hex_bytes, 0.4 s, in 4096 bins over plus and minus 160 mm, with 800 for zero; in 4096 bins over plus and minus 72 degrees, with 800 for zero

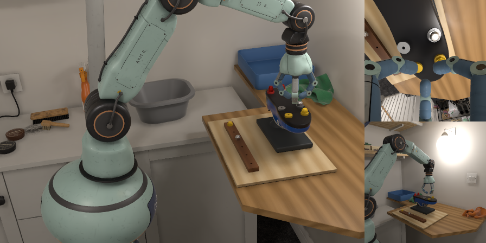R 290 606 1252, 1 100 0, 73 -1 -68, 26, tips 0 -21 133, 18 11 133, -18 11 133. Base. Camera 1690, -3 46 89, 100 7 0

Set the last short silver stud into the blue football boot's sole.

6B945084E8058042B4D13800800800800800800800800800800800800
